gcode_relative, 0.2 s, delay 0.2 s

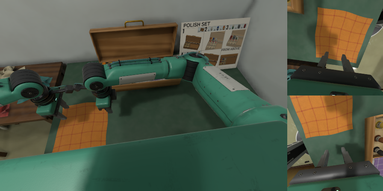R 401 110 902, 0 0 -100, 100 -2 0, 43. L 400 314 901, 0 0 -100, -100 1 0, 44. Base. Head -8 58. Camera 123 -7 1413, 52 -8 -85, -14 -99 0

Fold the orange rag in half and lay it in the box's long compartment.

T1 G91 G1 X-7.8 Y21.4 Z-22.0
T2 G91 G1 X-8.0 Y21.1 Z-21.6
